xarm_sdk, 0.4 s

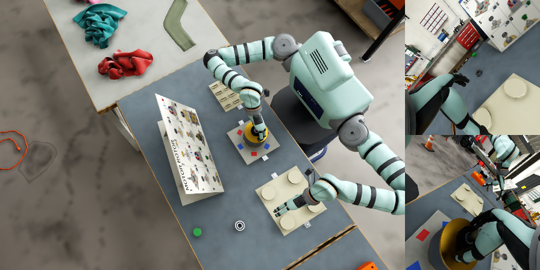R 378 3 131, 0 0 -100, 17 98 0, 60, tips 13 2 105, 18 74 105, 3 75 105. L 443 321 124, 0 0 -100, -100 0 0, 81, tips 13 23 96, 18 -101 97, 3 -102 98. Base. Camera 758 284 1279, -14 -31 -94, -87 50 -4
right.set_servo_cartesian([378.2, 3.2, 130.9, -179.9, 0.2, 170.0])
right.set_gripper_position(633)
right.move_thumb(12.6, 2.0, 104.8)
right.move_index(18.0, 74.5, 105.5)
right.move_middle(3.2, 74.7, 105.5)
left.set_servo_cartesian([443.2, 320.7, 124.1, -180.0, -0.1, -90.2])
left.set_gripper_position(850)
left.move_thumb(12.5, 22.9, 95.8)
left.move_index(18.1, -100.7, 96.7)
left.move_middle(3.1, -101.7, 98.0)
base.move(0.0, 0.0, 0.0)

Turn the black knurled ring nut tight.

right.set_servo_cartesian([377.1, -4.4, 130.5, -179.9, 0.2, 170.0])
right.set_gripper_position(694)
right.move_thumb(12.6, -0.8, 104.7)
right.move_index(18.0, 78.2, 105.3)
right.move_middle(3.2, 78.4, 105.3)
left.set_servo_cartesian([443.2, 320.7, 124.1, -180.0, 0.0, -90.2])
left.move_thumb(12.3, 22.9, 95.9)
left.move_index(18.0, -100.5, 96.7)
left.move_middle(3.2, -100.9, 98.3)
base.move(-0.1, 0.0, 0.0)
